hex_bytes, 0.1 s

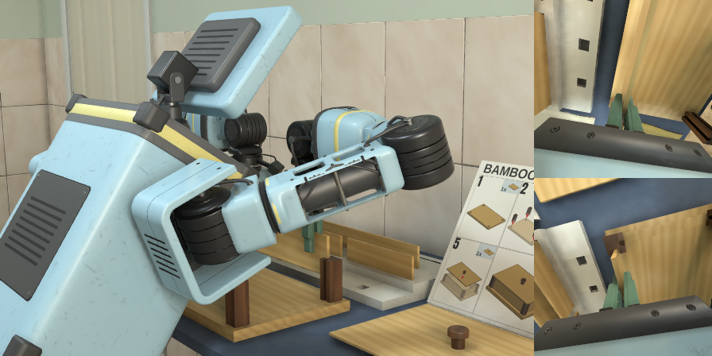R 80 386 1469, 1 100 -1, -82 0 -57, 6. L -48 388 1650, 1 100 0, -82 0 -57, 6. Base. Camera 503, 0 17 99, 100 2 0

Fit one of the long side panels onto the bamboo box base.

80080080C800800800FF0800801819800800800FFF800800800
